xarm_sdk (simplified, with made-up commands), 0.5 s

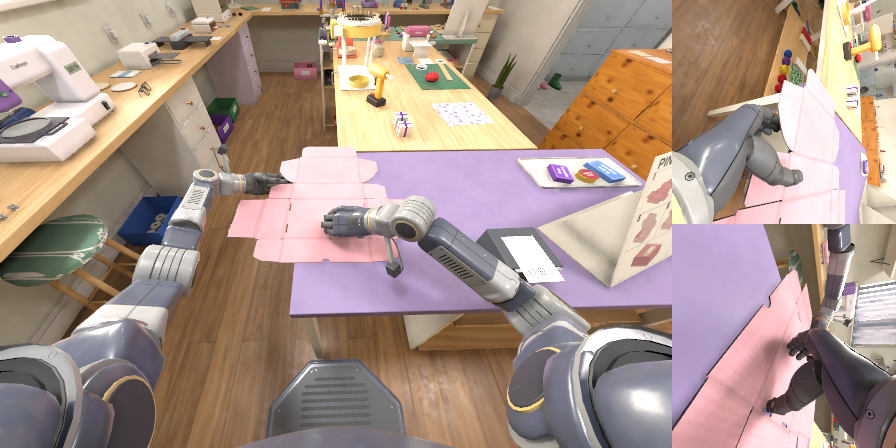R 483 -41 811, 58 1 -81, 1 100 2, 86, tips 11 -5 123, 13 102 123, 3 92 125, -12 91 122, -28 92 108. L 702 150 808, -4 -100 -8, -81 -1 58, 75, tips 15 -2 124, 21 -92 126, 4 -92 125, -12 -93 121, -27 -93 108. Base. Head -2 51. Camera 106 -4 1311, 62 -2 -78, -3 -100 0
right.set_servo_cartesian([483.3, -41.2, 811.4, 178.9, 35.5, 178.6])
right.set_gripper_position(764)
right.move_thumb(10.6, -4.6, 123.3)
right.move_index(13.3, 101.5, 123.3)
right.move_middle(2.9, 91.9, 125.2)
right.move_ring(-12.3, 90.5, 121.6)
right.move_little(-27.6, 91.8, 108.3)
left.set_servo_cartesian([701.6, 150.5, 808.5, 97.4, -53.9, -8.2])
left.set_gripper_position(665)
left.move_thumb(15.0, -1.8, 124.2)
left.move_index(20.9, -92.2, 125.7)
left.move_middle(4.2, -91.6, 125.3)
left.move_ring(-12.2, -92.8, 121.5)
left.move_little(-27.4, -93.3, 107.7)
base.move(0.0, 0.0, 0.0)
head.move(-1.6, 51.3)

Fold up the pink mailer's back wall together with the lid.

right.set_servo_cartesian([482.3, -38.8, 797.1, 181.8, 34.1, 180.7])
right.set_gripper_position(629)
right.move_thumb(14.8, 5.3, 124.3)
right.move_index(20.4, 94.7, 125.6)
right.move_middle(4.5, 91.6, 125.2)
right.move_ring(-12.3, 90.4, 121.6)
right.move_little(-27.5, 91.7, 108.7)
left.set_servo_cartesian([672.8, 132.7, 867.4, 97.1, -58.5, -13.8])
left.set_gripper_position(668)
left.move_thumb(15.2, -1.4, 123.9)
left.move_index(20.9, -91.3, 125.7)
left.move_middle(4.2, -92.7, 125.3)
left.move_ring(-12.3, -93.2, 121.5)
left.move_little(-27.3, -94.4, 107.3)
